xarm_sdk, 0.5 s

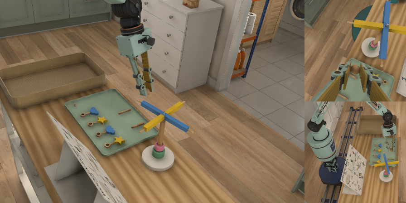R 837 -183 245, 15 -28 -95, -95 -30 -6, 28. Camera 195 -1042 946, 51 64 -58, 82 -57 9
arm.set_servo_cartesian([836.5, -182.5, 244.9, -176.3, -18.2, -73.5])
arm.set_gripper_position(136)

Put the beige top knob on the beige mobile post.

arm.set_servo_cartesian([830.2, -301.0, 289.8, -178.0, -20.7, -52.9])
arm.set_gripper_position(101)
